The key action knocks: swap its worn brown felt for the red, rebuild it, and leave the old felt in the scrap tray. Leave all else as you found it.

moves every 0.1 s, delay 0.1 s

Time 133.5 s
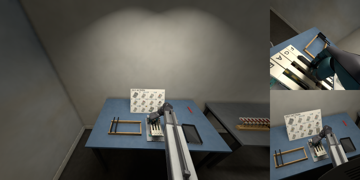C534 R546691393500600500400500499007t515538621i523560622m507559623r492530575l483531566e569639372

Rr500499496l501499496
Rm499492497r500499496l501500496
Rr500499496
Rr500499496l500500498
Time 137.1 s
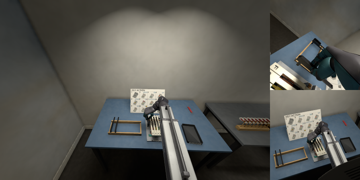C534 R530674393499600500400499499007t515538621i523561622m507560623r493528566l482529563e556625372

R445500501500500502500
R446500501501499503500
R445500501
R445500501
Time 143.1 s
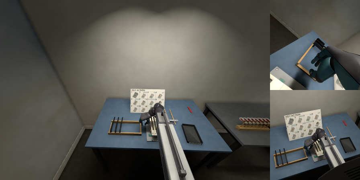C534 R526687388497600500400497499016t515532622i524564623m506563623r492531578l482532570e552636367

R557501496499500498500
R558501496499500498500
R554501496
R547501496
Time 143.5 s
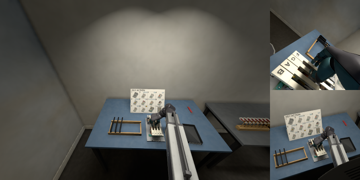C534 R549687385498600500400498500016t515532622i524564623m506563623r492531578l482532570e570636365

R536502498499500498500
R523504499
R511504500
R504503501
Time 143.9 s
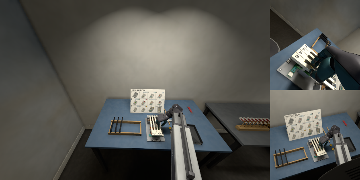C534 R562688384500600500400500500016t515532622i524564623m506563623r492531578l482532570e582636365

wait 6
R500500501
hold
hold
R499507501
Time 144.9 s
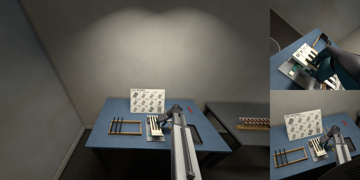C534 R563689384500600500400500500016t515532622i524564623m506563623r492531578l482532570e583637365

R499513501501500500500
R499514501
R500511500
R501507500
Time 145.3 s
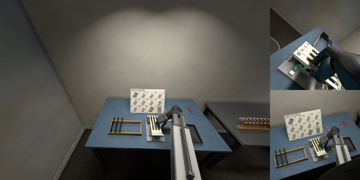C534 R562693384500600500400500500016t515532622i524564623m506563623r492531578l482532570e583640365

hold
R500500501
hold
Rm501501499
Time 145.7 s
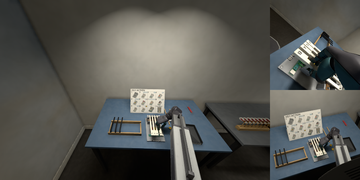C534 R562694384500600501400500500016t515532622i524564623m506563623r492531578l482532570e583642364

Rt500501500i500499500m501498500
Rt500505500i500496499m500495500
R499500501m500496500
Ri500496499m500495500
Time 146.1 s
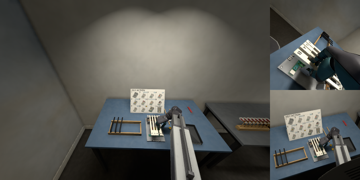C534 R562694384500600501400500500014t515533622i524562623m507561623r492531578l482532570e583641365

R499500500t500499500i500499500m500500499
Rt500503499i499502501m500497499r500500499
Rt501509497i499501500m499496498r500499497l501500498
Rt501513495i499498499m499493497r500499496l502499496
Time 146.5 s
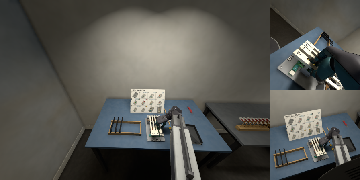C534 R562694384500600501400500500011t515534622i524561622m507560623r492531578l482532570e582641364

Rr500499496
Rt501510496i500496499m500492497r500499496l502499496
Rr500499496l501499496
Rr500499496l502499499
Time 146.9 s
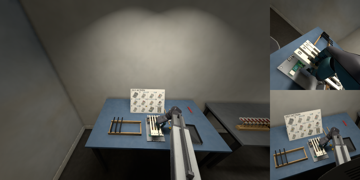C534 R562694384500600501400500500008t515537621i523561622m506560623r492530574l483531566e582641364

Rm499493497
hold
hold
Rl501500502
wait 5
R501495501
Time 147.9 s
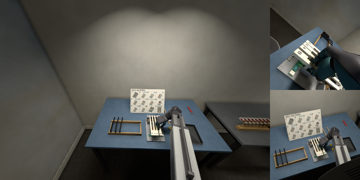C534 R562694384500600501400500500008t516537621i524561622m506559623r492529573l484529564e582641364

R501488501
R500484501
R500483501
R500485501
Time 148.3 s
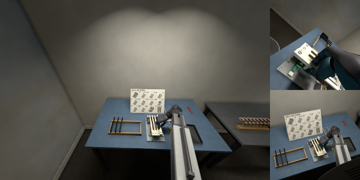C534 R562689384500600501400500500008t516537621i524561622m506559623r492529573l484529564e582638364

R500489501
R500494501
R501498501
hold
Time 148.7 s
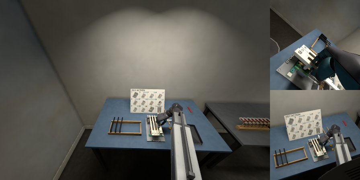C534 R562685384500600501400500500008t516537621i524561622m506559623r492529573l484529564e582634364

hold
hold
R500492501
R497484501
R483484501500499501500
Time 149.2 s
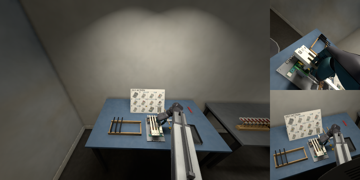C534 R562683385500600501400500500008t516537621i524561622m506559623r492529573l484529564e582633364

R467490502
R455495503
R449499503500500501500
R447500503500499502500
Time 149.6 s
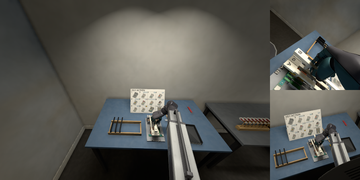C534 R547679385500600501400500499008t516537621i524561622m506559623r492529573l484529564e572629365

R448501503
R448501504
R447500504500500502500
R447500503500499502500
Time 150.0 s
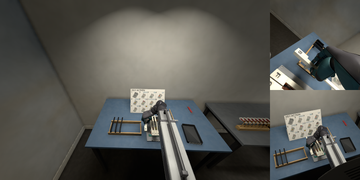C534 R525679387499600500400499498008t516537621i524561622m506559623r492529573l484529564e554629366

R447500503500499502500
R447500504
R447500504500500502500
R448501503500499502500
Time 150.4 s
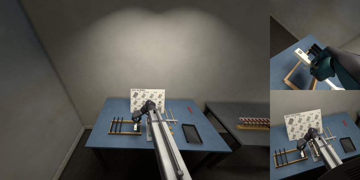C534 R502679388498600500400498497008t516537621i524561622m506559623r492529573l484529564e536630368

R449502503
R453510503501499502500
R461520503
R477529502
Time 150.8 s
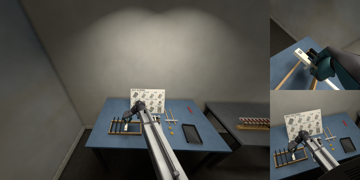C534 R480682384496600500400496494008t516537621i524561622m506559623r492529573l484529564e518631365

R492532501
R500526501
R502516501
R502508501
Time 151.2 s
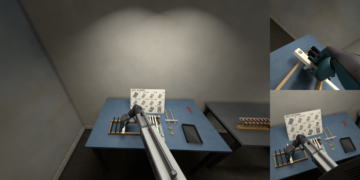C534 R476693384495600500400495494008t516537621i524561622m506559623r492529573l484529564e513641366

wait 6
R501499500
hold
hold
hold
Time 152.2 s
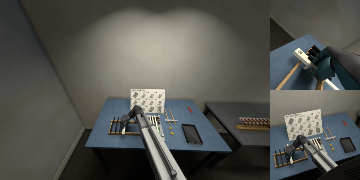C534 R476694384495600501400495495008t516537621i524561622m506559623r492529573l484529564e513643366

R502506501
R502513501
R501517501499500500500
R501518500
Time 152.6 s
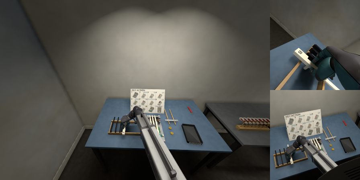C534 R476698385495600501400495495008t516537621i524561622m506559623r492529573l484529564e513645366

R501514501
R501510501
hold
R501501500
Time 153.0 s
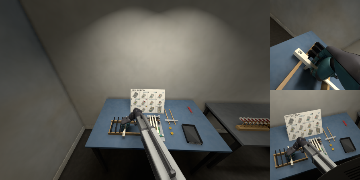C534 R476704385495600500400495495008t516537621i524561622m506559623r492529573l484529564e513650367

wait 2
Rt500507497i500497499m500495498l500500501
R501501501t500502499i500499500m500498499r500500499
Rt500499500i500501500m500501500r500500501l501500500
Rr500500501l501500500
Rt500499500i500501500m500501500r500500499
Rt500499500i500501500m500501500r500500499
Rt500499500i500501500m500501500
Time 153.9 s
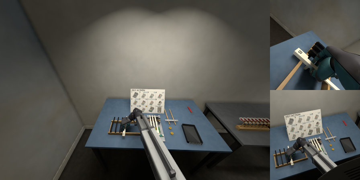C534 R476704385495600500400495495012t516535621i524563622m506561623r492529573l484529564e513651367

Ri500501500m500501500
R501498500i500499500
R501491500t500498500i500500501m500502500r499501502l500501502
R501481500l499503505
R501468501t499498501r499501503
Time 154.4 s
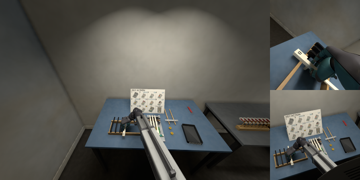C534 R476701384495600500400495495014t516533621i524563623m506563623r492530574l483529565e513650366

R505461501r500501502
R522469500r500501502l500501502
R541484498l500501502
R552494498500501499500
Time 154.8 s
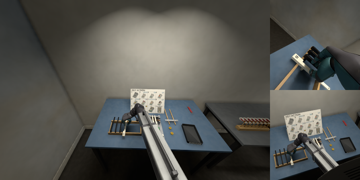C534 R482688384495600500400495495017t515532622i524563623m506564623r492531578l482532569e516638366

R555498498
R555500497
R556500497499501499500
R557500498499501498500
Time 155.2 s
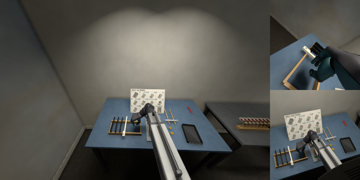C534 R506687387496600501400496496017t515532622i524563623m506564623r491531578l482532570e535637368

R556501498500501498500
R556501498
R556501497499501498500
R556501498499501498500
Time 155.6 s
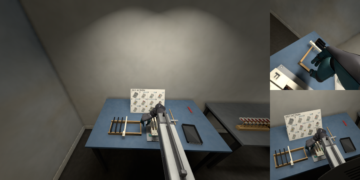C534 R529687386497600501400497498017t515532622i524563623m506564623r491531578l482532570e554636366

R555501498
R549500498500501498500
R540501498
R527503499
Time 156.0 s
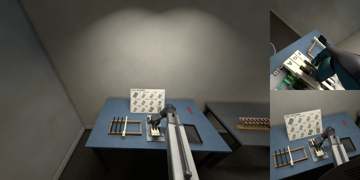C534 R550687385499600501400499500017t515532622i524563623m506563623r491531578l482532570e571636364

R516505500
hold
R502502501
hold
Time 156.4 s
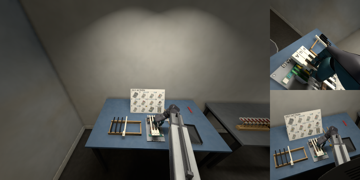C534 R556689384500600501400500499017t515532622i524563623m506563623r491531578l482532570e577637364

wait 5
R500500501
hold
hold
hold
R501507500
R501513501
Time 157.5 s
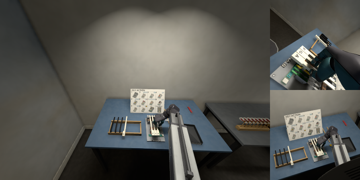C534 R556689384500600500400500499017t515532622i524563623m506563623r491531578l482532570e577637364

R500513501499500500500
R500510501
R500506500
R501503500
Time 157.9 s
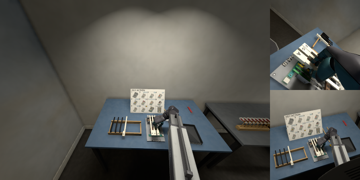C534 R556694384500600500400500499017t515532622i524563623m506563623r491531578l482532570e577641365

hold
hold
R499500501t500502500i500497500m500498500
R498500501t500506500i500494499m500495500
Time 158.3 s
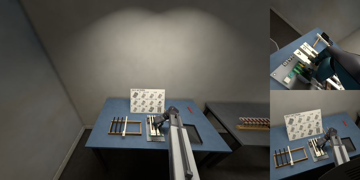C534 R556694384500600500400500499016t515532622i524563623m506563623r491531578l482532570e577642365

Rm500495500
Rt500505500i500495499m500495500
Rt500502499i499499500m500499500
Rt501508497i499497499m500497498r500500498l501500500
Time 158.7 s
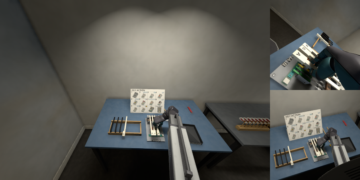C534 R555694384500600500400500499010t515534623i524559622m506559624r491531578l482532570e577642365

Rt501513495i499495499m500496497r500499496l501499497
Rt502514494i499493498m500494497l502499496
Rt501513495r500499496
Rr500499496l502500496
